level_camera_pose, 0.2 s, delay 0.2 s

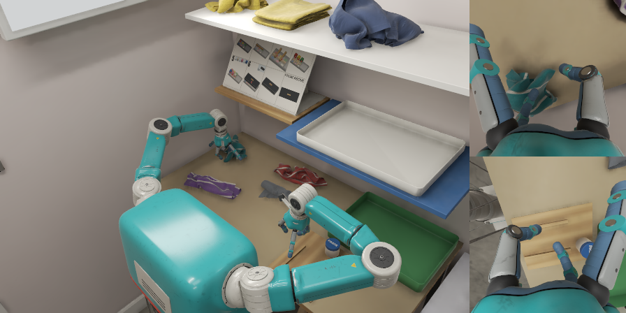R 116 1013 918, -11 96 25, 97 16 -20, 30, tips 0 -22 123, 96 0 108, 0 22 124, -96 0 109. L -137 1087 1509, 5 99 11, -63 12 -76, 50, tips 0 32 124, 96 0 108, 0 -31 123, -96 0 108. Base. Camera 1153, -5 59 80, 100 8 0
R529753479489596525597516480030t500500500i500500500m500500500r500500500 L466772627505599511437512424050t500500500i500500500m500500500r500500500 B500500500

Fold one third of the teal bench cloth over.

L465772628504599511437511423050
